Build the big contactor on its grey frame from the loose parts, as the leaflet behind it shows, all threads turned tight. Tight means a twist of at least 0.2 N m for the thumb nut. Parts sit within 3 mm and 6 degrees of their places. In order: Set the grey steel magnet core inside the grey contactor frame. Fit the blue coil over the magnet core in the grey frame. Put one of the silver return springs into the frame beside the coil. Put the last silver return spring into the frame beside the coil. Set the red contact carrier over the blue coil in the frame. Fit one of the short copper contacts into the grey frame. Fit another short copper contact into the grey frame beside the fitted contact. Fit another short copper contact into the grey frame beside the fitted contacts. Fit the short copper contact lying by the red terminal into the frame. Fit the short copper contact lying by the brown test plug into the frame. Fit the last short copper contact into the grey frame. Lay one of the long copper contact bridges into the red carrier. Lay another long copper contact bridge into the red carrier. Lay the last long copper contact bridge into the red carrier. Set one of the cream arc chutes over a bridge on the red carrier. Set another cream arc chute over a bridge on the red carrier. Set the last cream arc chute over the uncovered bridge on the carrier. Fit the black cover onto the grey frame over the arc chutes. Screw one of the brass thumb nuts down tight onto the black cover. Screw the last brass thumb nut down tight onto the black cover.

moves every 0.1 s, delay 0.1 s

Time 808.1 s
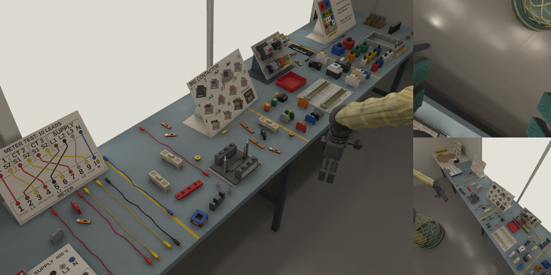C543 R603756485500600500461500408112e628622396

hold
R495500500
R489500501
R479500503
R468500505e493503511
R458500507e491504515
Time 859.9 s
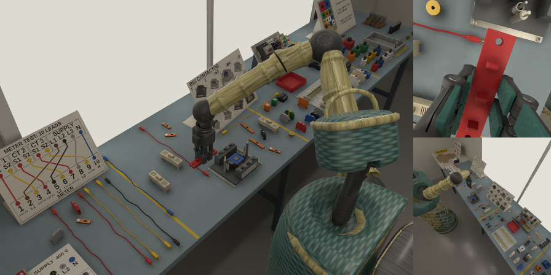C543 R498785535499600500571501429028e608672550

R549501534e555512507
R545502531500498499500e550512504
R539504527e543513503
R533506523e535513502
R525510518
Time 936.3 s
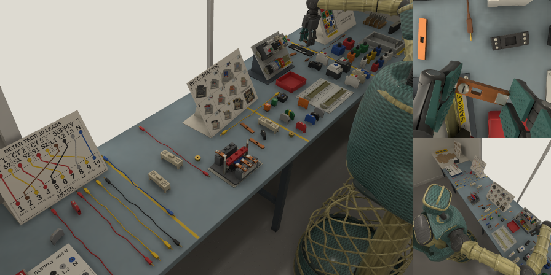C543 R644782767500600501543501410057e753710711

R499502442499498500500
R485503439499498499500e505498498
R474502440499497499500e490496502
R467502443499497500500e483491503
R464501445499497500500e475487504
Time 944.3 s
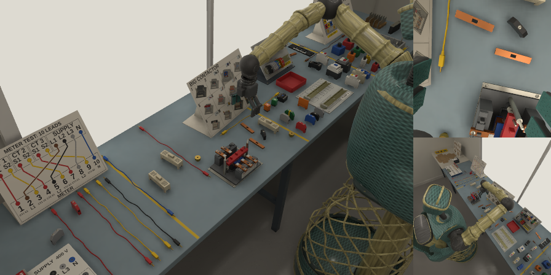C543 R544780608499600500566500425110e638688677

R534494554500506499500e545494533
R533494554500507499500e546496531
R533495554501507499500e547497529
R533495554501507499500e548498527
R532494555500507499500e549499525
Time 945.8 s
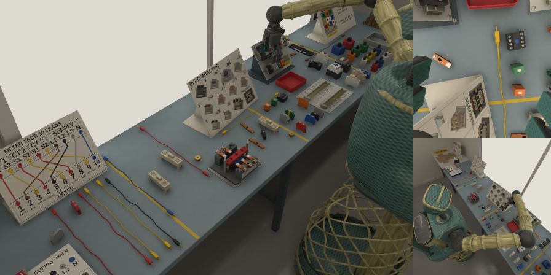C543 R577766702500600499540499408110e697691708

R493492545e494503500
R494493536e494503500
R496495524
R497497515
R498499507
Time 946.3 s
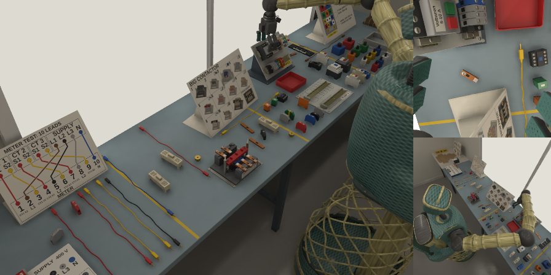C543 R574763720500600499539499408110e694693708

hold
hold
hold
hold
hold
R499499499
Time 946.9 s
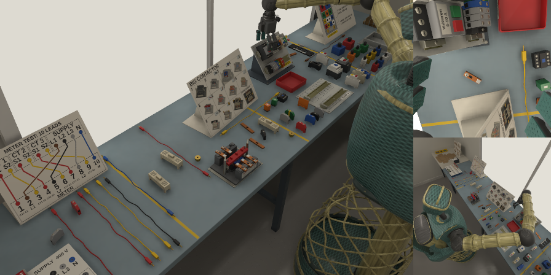C543 R574763720500600500539500408110e694693708

hold
R499500499
hold
hold
hold
R495507497500503500460
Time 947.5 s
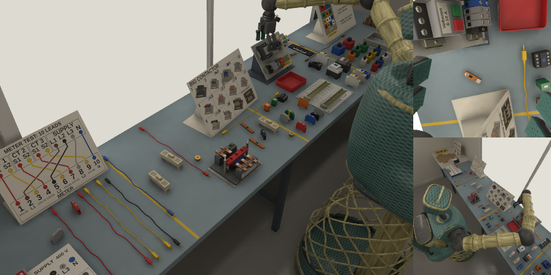C543 R574763720500600500539500408110e693693708

R490515495500507500500
R484527493500512500500e484509499
R480535492500515501500e480514500
R482543492501513501500e479517501
R485546494501509500500e481518501
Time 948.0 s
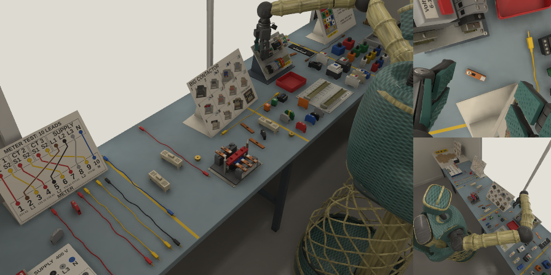C543 R566776717500600500521500402070e684698707

R490546497500505500500e485518501
R494543498e489519502
R497536499e493518503
R498529499e495513502
R498520499e496509501
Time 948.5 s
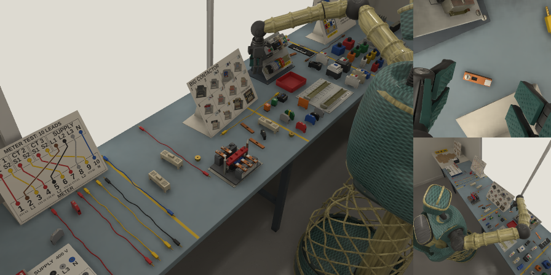C543 R562799716500600500514500401070e678708708

R499513499e498507501
R499506499
R500501500
hold
hold
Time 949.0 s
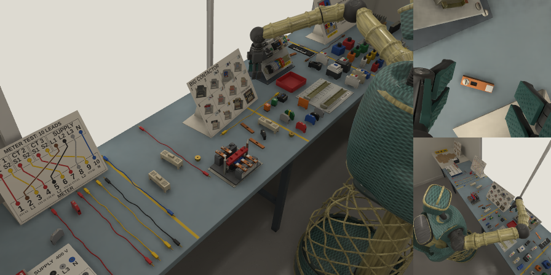C543 R562804716500600500514500401070e677710709

hold
hold
R495504499500500500496
R490510498
R486517498
R486522498
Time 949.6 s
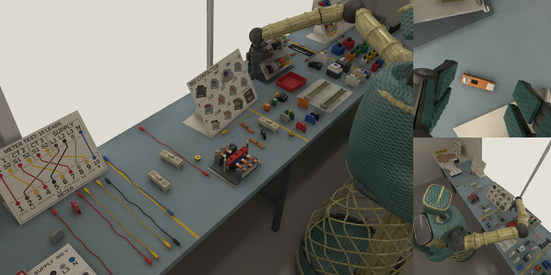C543 R559807715500600500514500401066e673712707

R490526498e488518499
R496526500
R499525500
R500521500
R500516499
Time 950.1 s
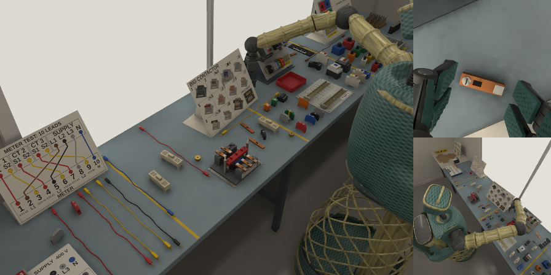C543 R555821715500600500514500401066e668720707

R500510499
hold
R500501500
R500500500500501500485
hold
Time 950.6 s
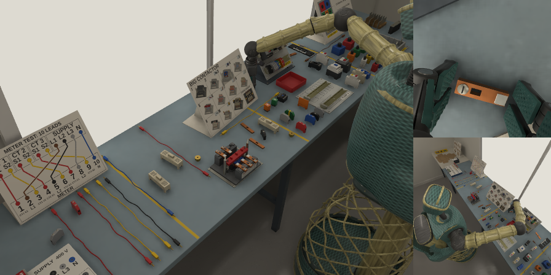C543 R555825715500600500514500401066e667721707

hold
hold
hold
R500500500501500500493
R500500500501500500504
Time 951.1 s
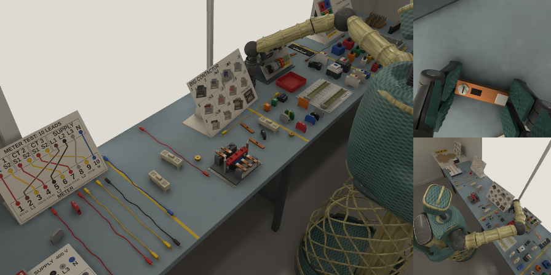C543 R555825715500600500514500401057e667721707

hold
hold
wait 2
R500492499e503499501
R500482499
R502468500
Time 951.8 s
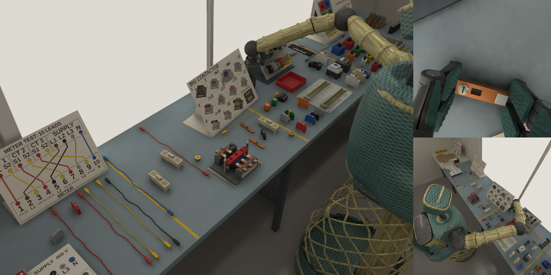C543 R556821715500600501514501401057e668719707

R506458500
R512455499e520478503
R517455496
R525460487499500500500
R533465476e536474504
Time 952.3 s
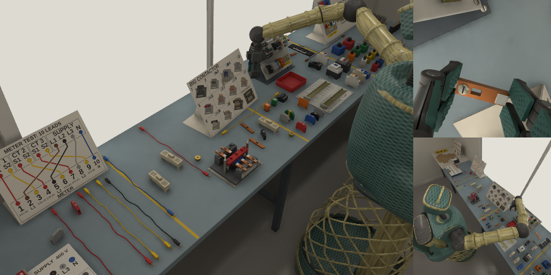C543 R563799713499600501514501401057e680705708

R539473464e539478504
R541479456e538479502
R536485449e529481500
R526487443e517483497
R511490438499499499500e499485494
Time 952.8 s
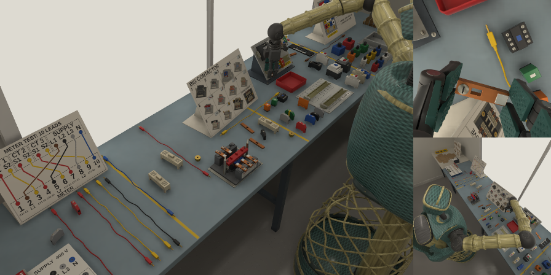C543 R583788689499600501514501401057e697694709

R497493436499498499500e482487491
R483496437499496499500e466489488
R474499439499494500500e457492486
R468500441499490500500e451495483
R466500443499487500500e449498481
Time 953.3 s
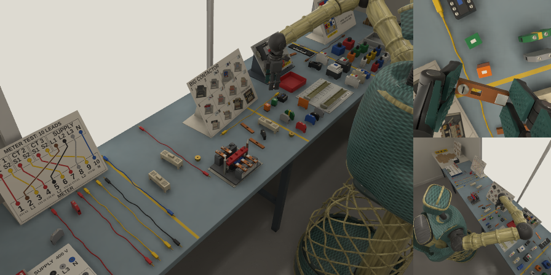C543 R575786656500600501523501403057e679688702

R465501444500486500500e450501480
R465501444500485501500e450503478
R465501443499483501500e451504475
R465500444499483501500e451504472
R466501443500483500500e452506471
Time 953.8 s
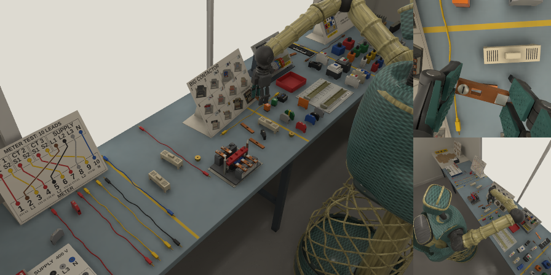C543 R556786625500600500551500414057e652689688

R466501444500484501500e453508469
R465501445500486501500e455508466
R466500445500488501500e457508464
R466500445500491501500e459507461
R466501446500494501500e461508460
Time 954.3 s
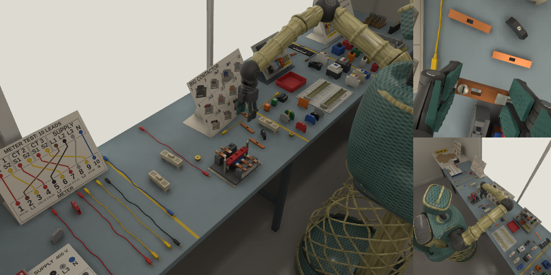C543 R538787595500600501570500429057e627693669

R469504450500497500500e464511461
R473509456e469512464
R479518466499500501500e476514472
R485525477e482517481
R493527489500500501500e489515490
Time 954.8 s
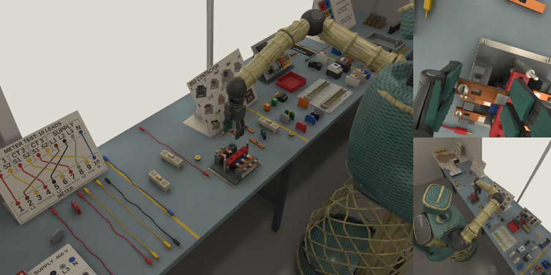C543 R525794573500600500573500431057e611701651

R498526497e494513497
R500520500
R500513501
R500506501
hold
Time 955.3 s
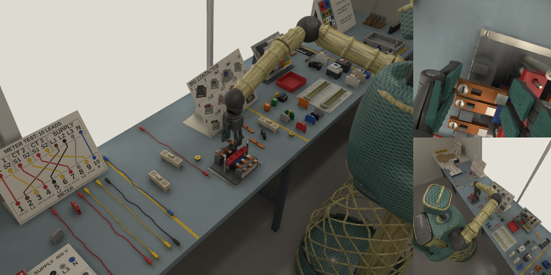C543 R525804572500600500573500431057e609705649

hold
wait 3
R501499501
hold
hold
R501500500
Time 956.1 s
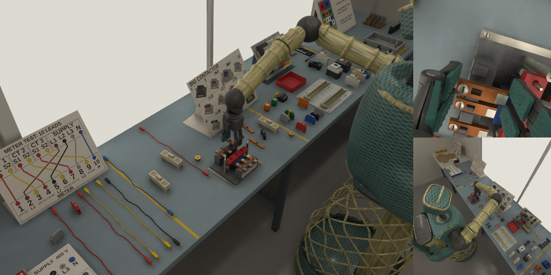C543 R525804573500600500573500431057e609705650

hold
R500500500
R500505500
R500510500
R500510500
R500508500
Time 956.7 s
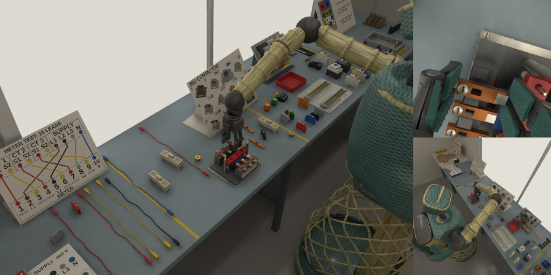C543 R525807573500600500573500431057e608706649

R501508500
R501507500e499508502
R500505500e499506501
hold
hold
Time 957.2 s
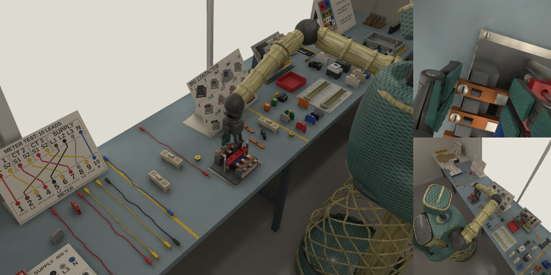C543 R525810573500600500573500431057e608709650

hold
R500501500500500500510
R500501500500500500507
hold
hold
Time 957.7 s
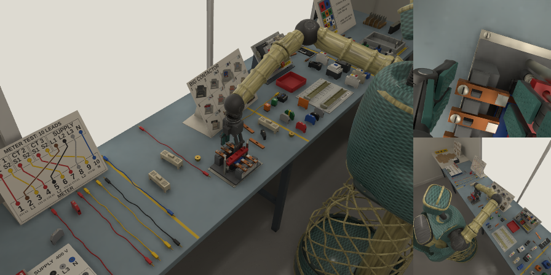C543 R525810573500600500573500431064e608709650

hold
hold
R501491500
R501480500
R500469500e506485502
R500464500e507484503
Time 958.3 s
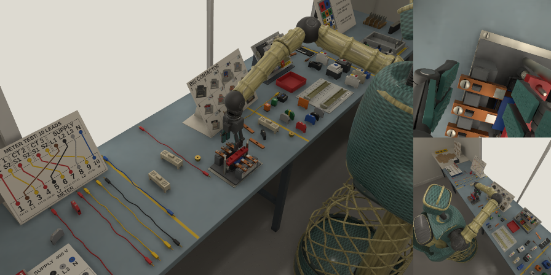C543 R525802573500600500573500431064e609704650

R501465502e508483504
R505470505500500500526e510484507
R513477517e516486517
R522483531e524486528
R531489543e533487538
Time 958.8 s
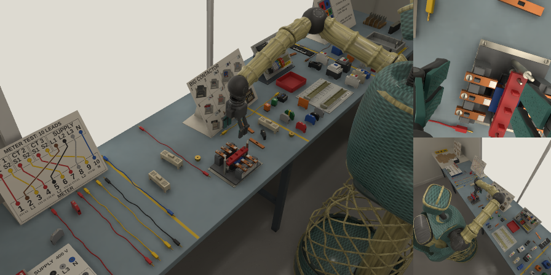C543 R530788580499600500573501431090e618696658

R537494550e539490544
R539498553e542492544
R539499554500501499500e544494542
R539500554e547496541
R540500554500501499500e549497539
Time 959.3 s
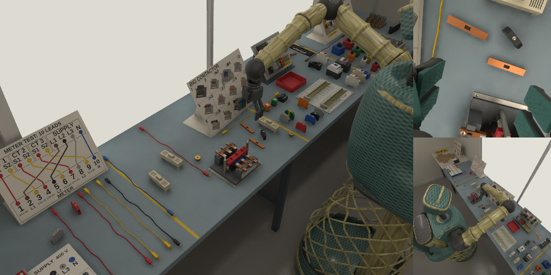C543 R551786609499600500572501431090e641691681

R540500554500501499500e551498536
R540500554500501499500e552501534
R539500555500502499500e554501531
R539500555e555501528
R540501554500502499500e556504525
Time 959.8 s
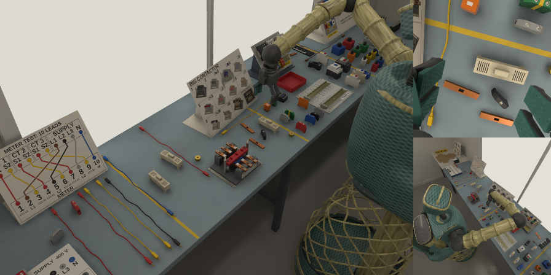C543 R572785639499600500570500429090e670691700

R539500554e556505522
R539500554501502499500e557507520
R539500554501502499500e557507517
R540500554500502499500e558509514
R539500555500502499500e557510511
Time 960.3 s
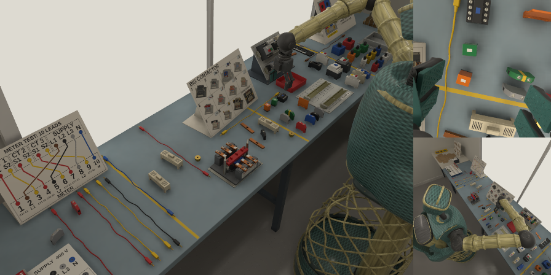C543 R593785668499600499568500427090e702695710

R539500555501502500500e554510507
R539500554501502499500e554511505
R539499553501502499500e552513503
R540500554501502499500e550513501
R539500555501502499500e547513499
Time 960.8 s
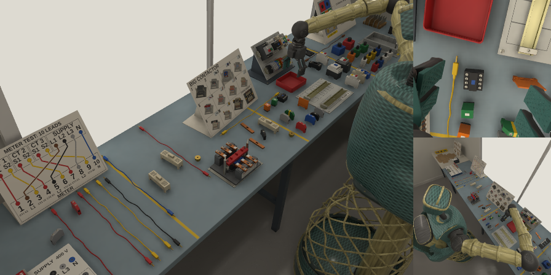C543 R614785698499600500565500424090e732702713

R539500555500502499500e544513497
R539500554500502499500e541514496
R539499554501502500500e538513495
R539500554501502500500e535512494
R538500555501502499500e527512495
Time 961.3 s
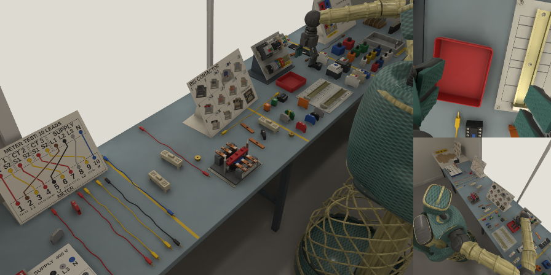C543 R635784728499600499563500422090e754710711

R534500557501502499500e520511496
R529500560501502499500e512509498
R521500563501502499500
R512501565
R498501565501501499500
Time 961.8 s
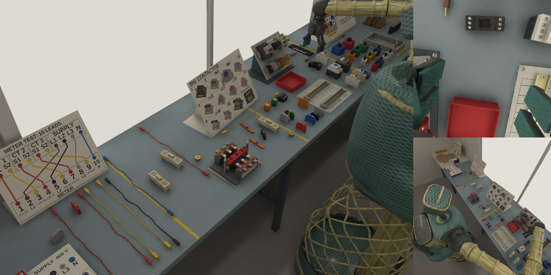C543 R648785761499600499560499420090e758713710

R487501564501502499500e458498511
R479502564e448501512
R476504563502501500500e441504512
R475507559e438508510
R477512553e438514508
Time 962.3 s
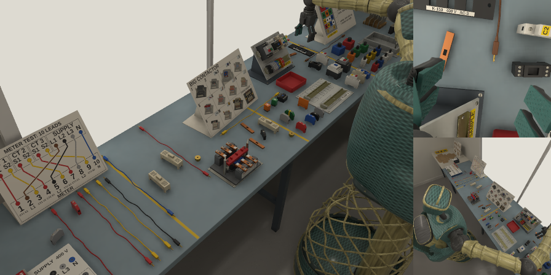C543 R638787795500600498558499419090e729715716

R481520542502501500500e447518505
R485527530e457521504
R491529517e475520502
R495527506
R498520501
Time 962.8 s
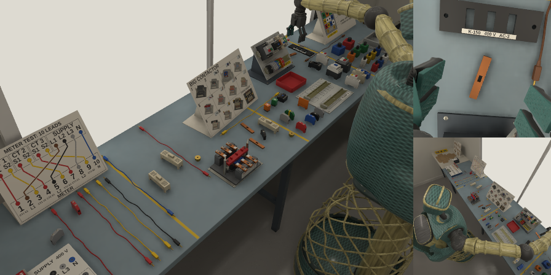C543 R632801809500600499558499418090e710725718

R498513499
hold
R499502499
R502499500
hold
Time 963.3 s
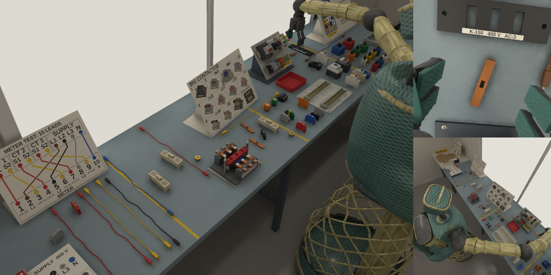C543 R632804809499600500558500418090e710726718

R500499499
hold
R498499498
R498499498
hold
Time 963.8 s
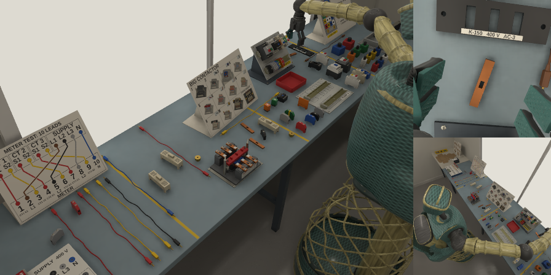C543 R632804809499600500558500418090e710726718

R499499499
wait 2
R497503496500501499460
R494509493500502499460
R491516490500502500460
R491520490501502500463
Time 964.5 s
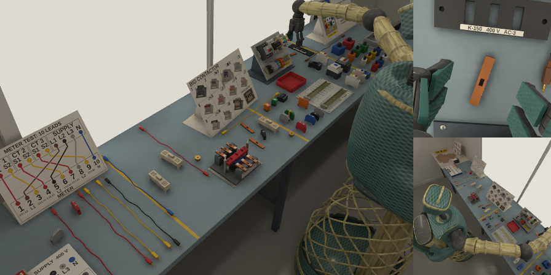C543 R630807807500600500556500417049e709727718

R494523493501502500500
R497524497e498513501
R499523499e498515501
R500520499
R500514499
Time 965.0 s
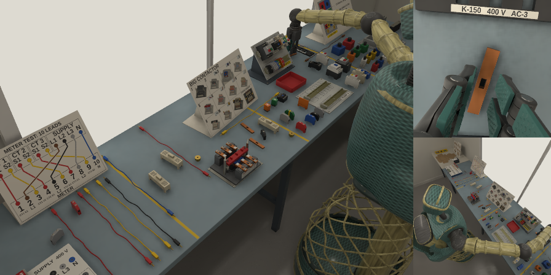C543 R628820804500600500554500416026e708733719

R500509499
hold
R500501499
R500499499500500500485
hold
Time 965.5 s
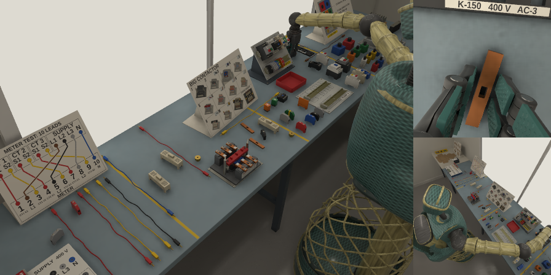C543 R628824804500600500554500416026e707734719

hold
hold
hold
R500499499500500500494
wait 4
R500499500
hold
R500499500
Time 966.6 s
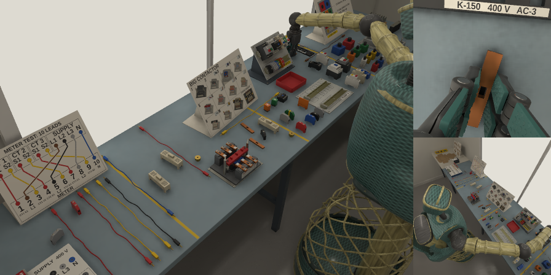C543 R628824805500600500554500416016e707734719

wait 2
R500490499
R500479499
R500465499
R500454498e508481499
R501443496e512476498
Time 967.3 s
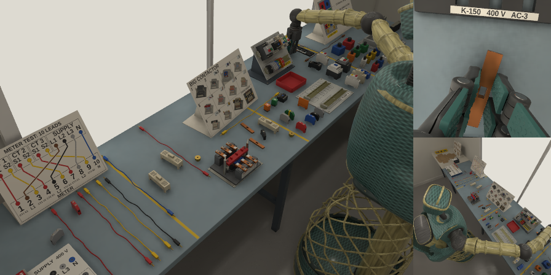C543 R628813805500600501554500416016e710728718

R504440491e517471497
R510445480e529469496
R516456468499501500500e542473495
R523471456e556481493
R529484447e563488491
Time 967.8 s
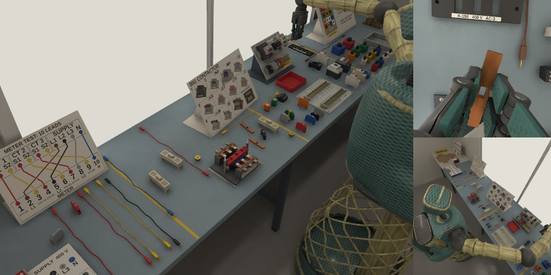C543 R634786794500600501554501416016e730713716

R531493441e563495489
R527497438e557500488
R518499436e547504489
R508500434
R494501434
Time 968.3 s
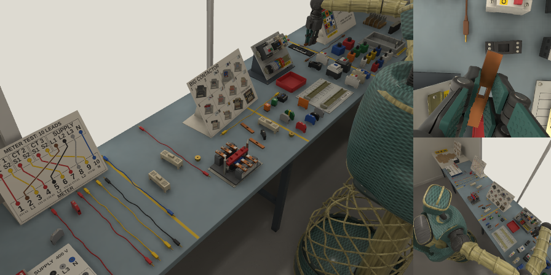C543 R647783762500600501554501416016e758713710

R483500435499501500500
R473500437499503500500e492494501
R467500439499505500500e482492504
R464501441498506500500e474488505
R462501442498508500500e470485505
